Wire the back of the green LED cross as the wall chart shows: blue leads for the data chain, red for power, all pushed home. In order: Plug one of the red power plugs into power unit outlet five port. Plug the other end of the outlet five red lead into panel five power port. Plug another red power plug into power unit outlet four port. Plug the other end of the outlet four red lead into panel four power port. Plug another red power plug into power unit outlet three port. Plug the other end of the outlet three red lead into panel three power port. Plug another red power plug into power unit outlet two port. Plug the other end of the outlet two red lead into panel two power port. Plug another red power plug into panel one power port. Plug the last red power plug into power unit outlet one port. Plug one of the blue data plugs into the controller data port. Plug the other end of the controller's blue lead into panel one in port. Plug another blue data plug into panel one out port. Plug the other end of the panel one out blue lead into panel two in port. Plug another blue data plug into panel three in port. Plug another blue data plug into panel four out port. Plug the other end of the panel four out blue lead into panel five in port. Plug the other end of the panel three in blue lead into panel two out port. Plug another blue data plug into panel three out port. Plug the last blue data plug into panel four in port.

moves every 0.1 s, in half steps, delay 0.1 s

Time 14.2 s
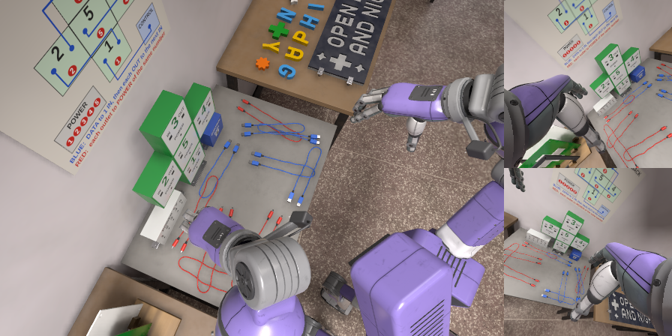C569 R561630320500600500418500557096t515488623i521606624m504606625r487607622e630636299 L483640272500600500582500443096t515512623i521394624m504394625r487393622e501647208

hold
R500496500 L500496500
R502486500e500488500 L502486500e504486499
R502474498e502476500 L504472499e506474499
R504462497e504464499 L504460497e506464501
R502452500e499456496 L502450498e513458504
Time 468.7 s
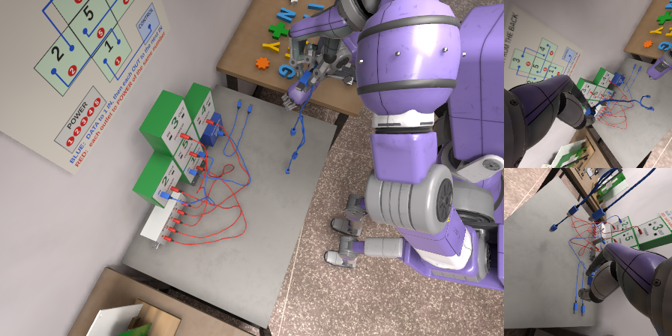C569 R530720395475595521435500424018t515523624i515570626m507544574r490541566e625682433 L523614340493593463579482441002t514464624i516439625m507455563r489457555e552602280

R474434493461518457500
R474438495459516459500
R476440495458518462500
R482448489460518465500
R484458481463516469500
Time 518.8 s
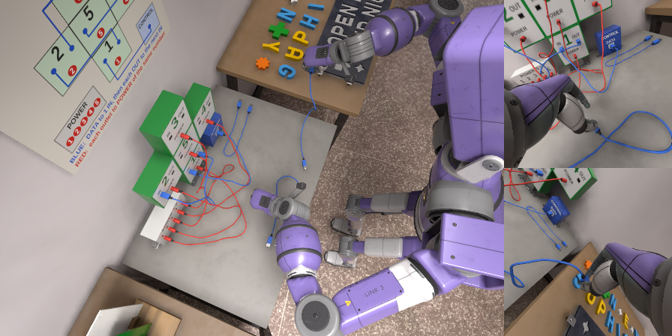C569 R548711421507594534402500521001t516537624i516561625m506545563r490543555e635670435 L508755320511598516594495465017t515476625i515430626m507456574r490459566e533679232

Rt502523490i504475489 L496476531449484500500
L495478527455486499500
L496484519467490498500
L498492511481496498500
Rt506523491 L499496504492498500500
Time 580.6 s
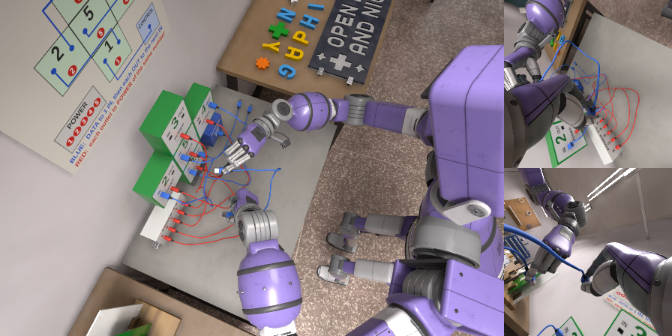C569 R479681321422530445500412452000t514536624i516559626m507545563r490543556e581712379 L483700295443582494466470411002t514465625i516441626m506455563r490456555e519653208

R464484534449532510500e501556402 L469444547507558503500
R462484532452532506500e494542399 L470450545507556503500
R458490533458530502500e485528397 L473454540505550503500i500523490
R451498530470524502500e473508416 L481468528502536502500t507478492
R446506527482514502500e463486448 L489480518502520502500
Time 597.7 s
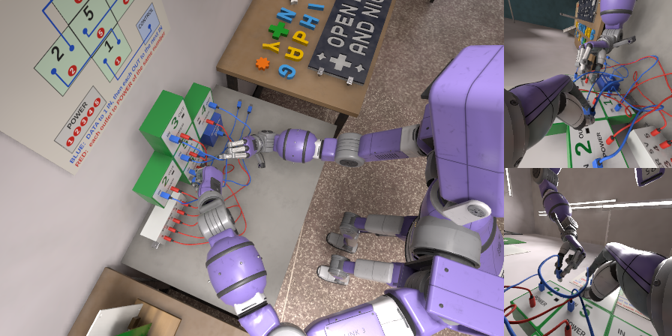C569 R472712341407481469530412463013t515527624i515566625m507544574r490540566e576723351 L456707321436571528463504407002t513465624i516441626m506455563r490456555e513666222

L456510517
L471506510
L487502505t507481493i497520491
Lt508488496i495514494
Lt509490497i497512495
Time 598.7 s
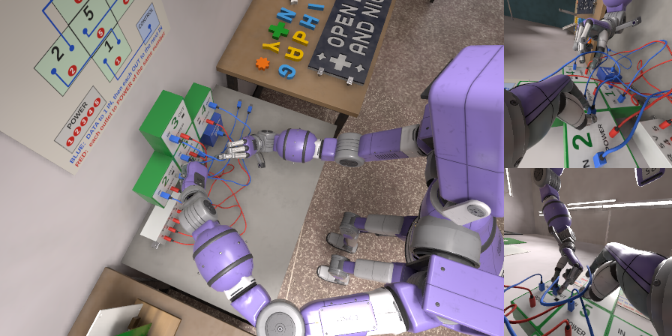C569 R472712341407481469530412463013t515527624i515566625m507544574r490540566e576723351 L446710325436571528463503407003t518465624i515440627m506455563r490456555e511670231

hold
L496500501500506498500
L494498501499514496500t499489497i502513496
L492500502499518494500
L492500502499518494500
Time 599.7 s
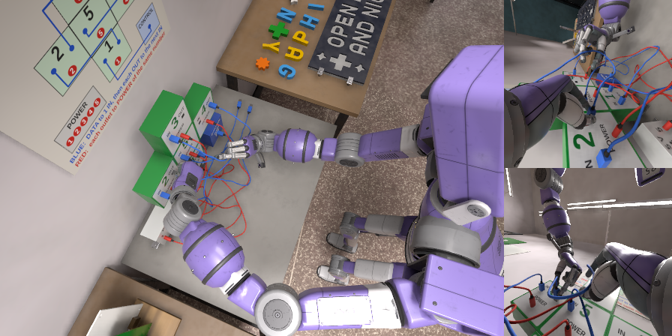C569 R472712341407481469530412463013t515527624i515566625m507544574r490540566e576723351 L444709325443574536451504413003t516465624i515440627m506455563r490456555e510672238

L498500509t501484495i503517494
L495500507t501482494i503519493
L493500504500500500500t501480493i503520492
L492500502t501478492i503522491
Lt501477491i503523490
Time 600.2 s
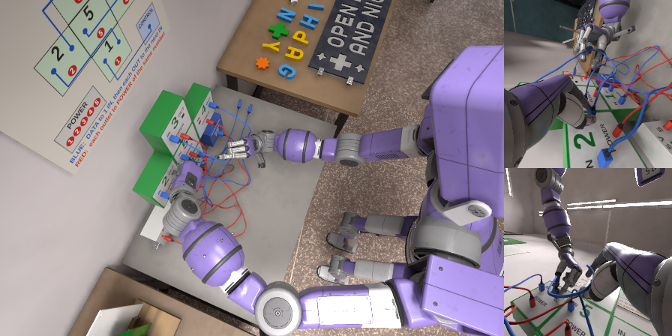C569 R472712341407481469530412463013t515527624i515566625m507544574r490540566e576723351 L444709326443574536451504413002t517465625i517441626m506455563r490456555e510672240

hold
hold
hold
L502500498
L509500494
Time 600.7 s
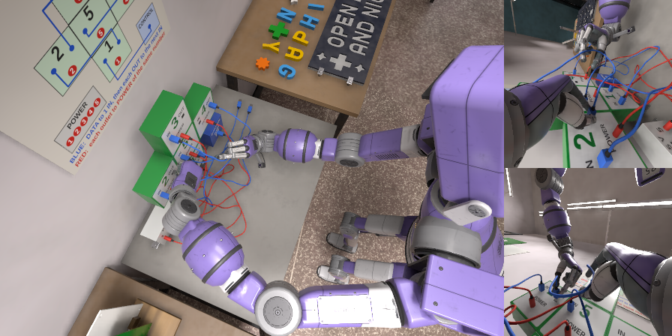C569 R472712341407481469530412463013t515527624i515566625m507544574r490540566e576723351 L444709326444574536450504413002t516465625i516442626m506455563r490456555e510672240

L509502496
Lt501483494i503516494
Lt500489497i502511497
Lt501488496
L500500498
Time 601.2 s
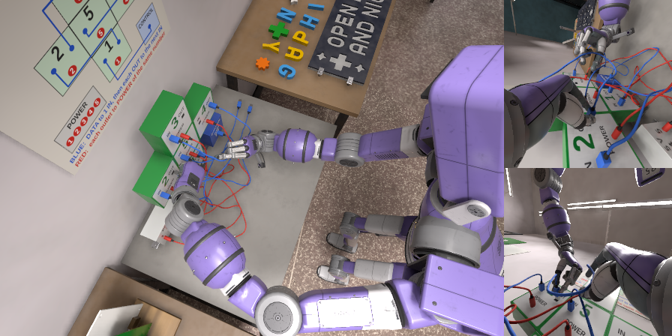C569 R472712341407481469530412463013t515527624i515566625m507544574r490540566e576723351 L445709325443574536451504413003t515465625i516441626m506455563r490456555e511673237

L497502496i502512496
L493502497498502500500
L492502500
L493498504
L496500501
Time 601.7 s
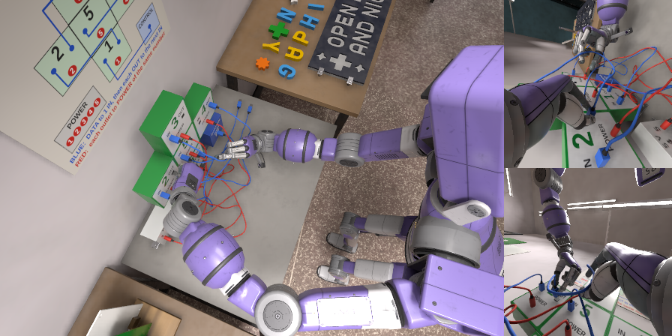C569 R472712341407481469530412463013t515527624i515566625m507544574r490540566e576723351 L444710325443574536450504413003t514465624i516440626m506455563r490456555e510673238

L497498496
L496500493
L495500495
L498500500
L499500506
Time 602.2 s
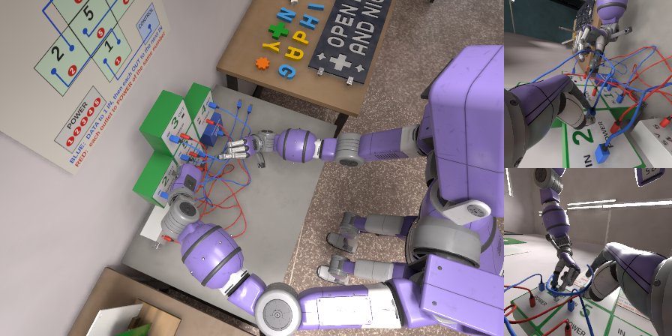C569 R472712341407481469530412463013t515527624i515566625m507544574r490540566e576723351 L443710324443574536450504413003t514465624i516440626m506455563r490456555e510673239

L502500508
L500500508
L496500503e499492504
L494500499t501487496i501513496
Lt501485495i502515494
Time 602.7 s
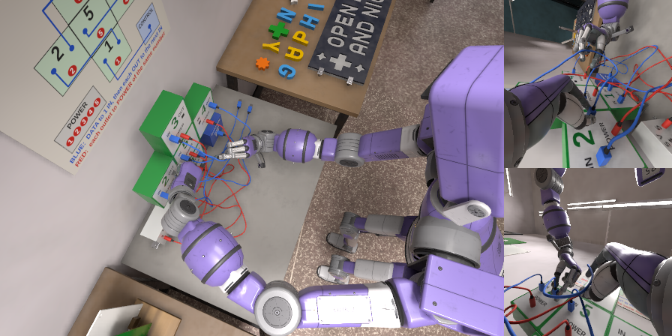C569 R472712341407481469530412463013t515527624i515566625m507544574r490540566e576723351 L443710325443574536450504413003t516465624i516441626m506455563r490456555e510672240

Lt501483494i502517493
Lt501481493i503519492
Lt502479492i504521492
Lt502477491i504523491
L498502500502496500500
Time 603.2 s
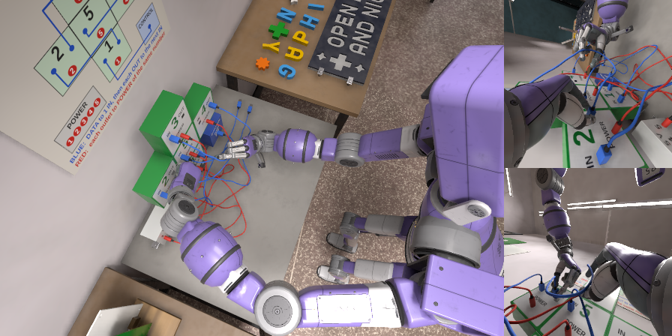C569 R472712341407481469530412463013t515527624i515566625m507544574r490540566e576723351 L443709325443574536450503413002t515465624i516441626m506455563r490456555e510672240

L500502502502492500500t501480493i500520492
L501502504502488500500t501479492i499522491
L501500504502488500500t502477491i501523490
L498500502
hold
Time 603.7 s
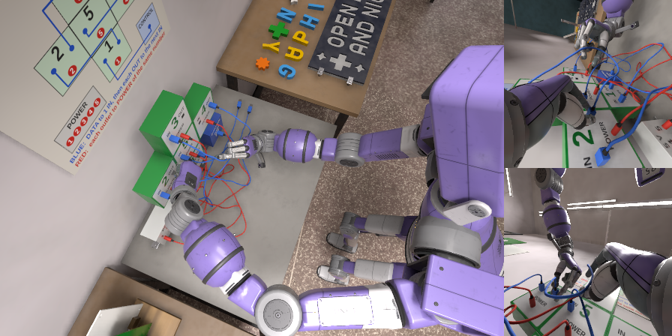C569 R472712341407481469530412463013t515527624i515566625m507544574r490540566e576723351 L443710325441574533456505410002t515465624i516441626m506455563r490456555e510672238

hold
hold
L496500501500500498500t504469486i506530486
L494498501499500496500t504467485i506532484
L488498502498502498500
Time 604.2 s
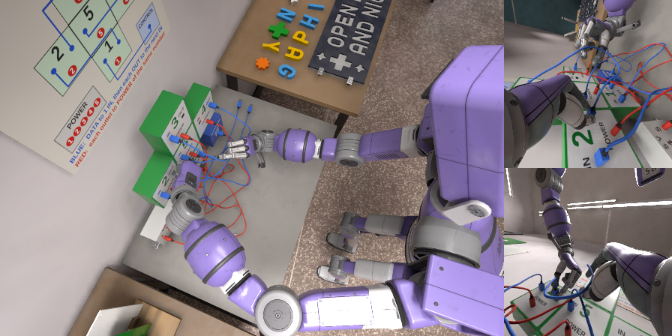C569 R472712341407481469530412463013t515527624i515566625m507544574r490540566e576723351 L443710326442575532457506410002t515465624i516441626m506455563r490456555e510672238

L482498504498504500500t504467484
L480500504500504500500
L482500502500506500500
L482500502500508502500t503469485i506533483
L482502500500508502500
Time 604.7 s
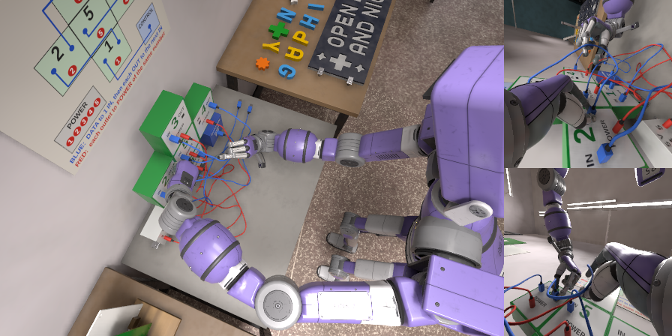C569 R473712341407481469530412463013t515527624i515566625m507544574r490540566e576723351 L441709326444576534453505412001t517464624i517441626m506455563r490456555e510672243

L482500502500500502500
L484498503500492502500
L489498504500486502500
L491502504500486500500
L488504502500494502500t500469485i507534483
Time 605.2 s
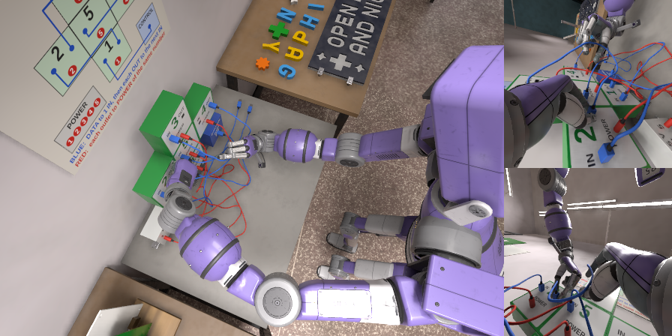C569 R473712341407481469530412463013t515527624i515566625m507544574r490540566e576723351 L440709327443576533455505411001t518463624i516441626m506455563r490456555e510672244

L487504498502504502500
L487502498502506502500
hold
L488500500
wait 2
L496500499500494502500
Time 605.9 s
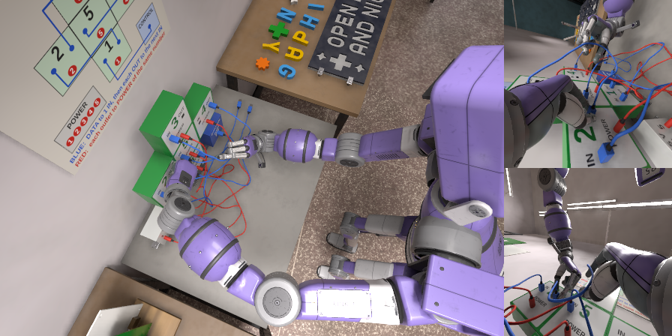C569 R472712341407481469530412463013t515527624i515566625m507544574r490540566e576723351 L440709326444575534453506412001t517463624i516440626m506455563r490456555e510672244

L504502497500492500500
L506502499500494500500t500470485i507535482
hold
Lt500476490i505528487
Lt501480492i505525490
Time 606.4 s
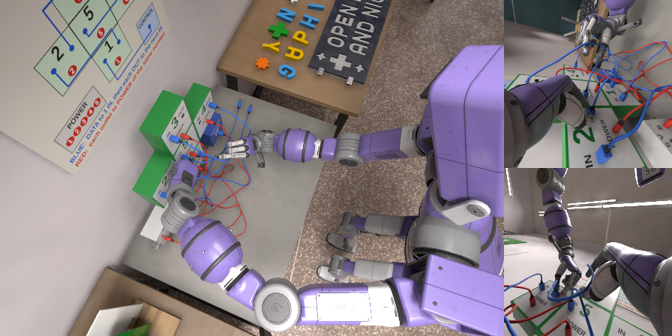C569 R472712341407481469530412463013t515527624i515566625m507544574r490540566e576723351 L441710326442575532457505410001t514464624i515440626m506455563r490456555e510672241

Lt500484495i503519493
Lt500494498i501507498
Lt501500500i500499500
Lt501501500i500499500
Lt500501500i500499500
Lt500502499i500498499
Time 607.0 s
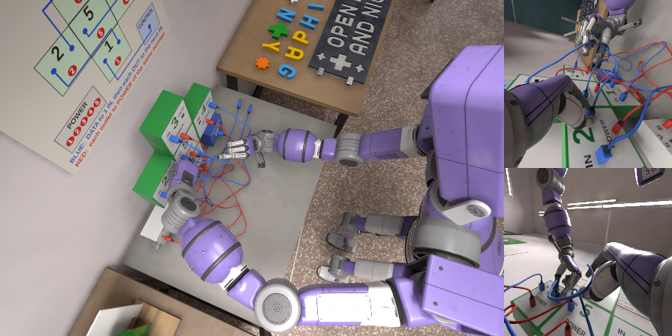C569 R472712341407481469530412463013t515527624i515566625m507544574r490540566e576723351 L441710326442575532457505410005t514466624i515438627m506455563r490456555e510672241

Lt500505499i499495499m500500502r500501502
Lt501507500i500494499m500499504r500502505
Lt501505501i500496500m500500505r500503506
Li500499500m500502508r500502507
L502498500i500501500m500502506r500501505
